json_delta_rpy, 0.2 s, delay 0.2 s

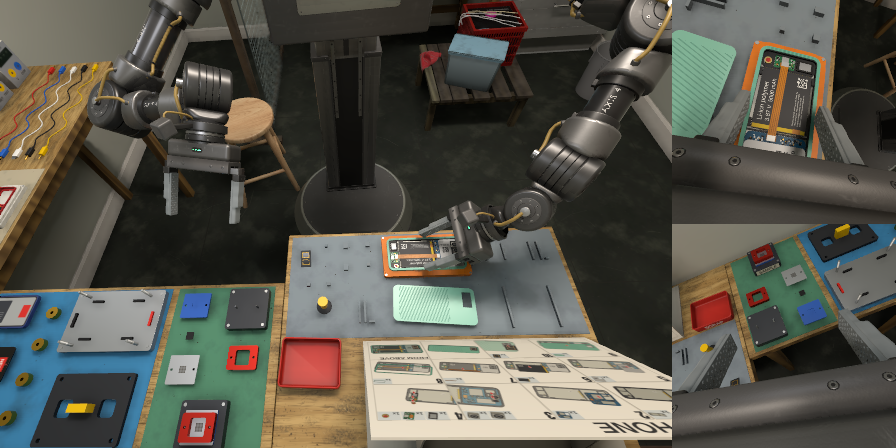R 542 -292 206, 74 -19 -64, -24 -97 1, 110. L 565 130 38, -3 -71 -70, -100 5 0, 70. Camera 874 -42 675, -52 -3 -85, 5 100 -6

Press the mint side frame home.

{"left": {"position": {"x": -0.7, "y": 0.7, "z": -5.2}}}
